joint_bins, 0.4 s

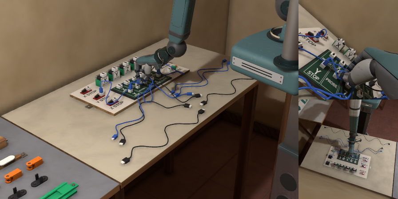R joints -14 66 105 -42 4, 613 158 54, 22 9 -97, 95 19 23, 0, tips 26 39 124, 16 58 126, 7 45 63. Torso joints 836. Base. Camera -655 1175 867, 67 -56 -49, -64 -76 -1

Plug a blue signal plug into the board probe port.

127 126 126 140 127 0 128 128 128 128 128 128 128 128 128 128 128 128 128
